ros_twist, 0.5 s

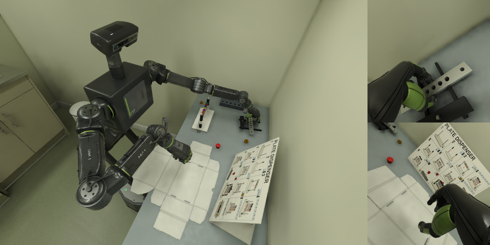R 414 -105 172, 0 0 -100, 94 33 0, 28, tips 15 17 124, 15 76 125, 6 43 74, -10 40 66, -21 39 59. L 679 455 31, 0 1 -100, -97 -26 0, 23, tips 15 -27 124, 24 -66 126, 6 -66 125, -10 -40 63, -21 -40 57. Base. Camera 616 -515 897, -30 63 -72, 90 44 1

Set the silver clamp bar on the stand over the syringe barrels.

right_twist: {linear: {x: -0.001, y: 0.000, z: 0.000}, angular: {x: 0.00, y: 0.00, z: 0.00}}
right_gripper: {position: 0.027}
right_thumb: {thumb_x: 0.000, thumb_y: 0.000, thumb_z: 0.000}
right_index: {index_x: 0.000, index_y: 0.000, index_z: 0.000}
right_middle: {middle_x: 0.000, middle_y: 0.000, middle_z: 0.000}
right_ring: {ring_x: 0.000, ring_y: 0.000, ring_z: 0.000}
right_little: {little_x: 0.000, little_y: 0.000, little_z: 0.000}
left_twist: {linear: {x: -0.127, y: -0.029, z: 0.145}, angular: {x: -0.01, y: 0.00, z: -0.09}}
left_gripper: {position: 0.008}
left_thumb: {thumb_x: 0.000, thumb_y: 0.000, thumb_z: 0.000}
left_index: {index_x: 0.000, index_y: 0.003, index_z: -0.001}
left_middle: {middle_x: 0.000, middle_y: 0.000, middle_z: 0.000}
left_ring: {ring_x: 0.000, ring_y: 0.000, ring_z: -0.008}
left_little: {little_x: 0.001, little_y: -0.001, little_z: -0.005}
cmd_vel: {linear: {x: 0.000, y: 0.000}, angular: {z: 0.000}}
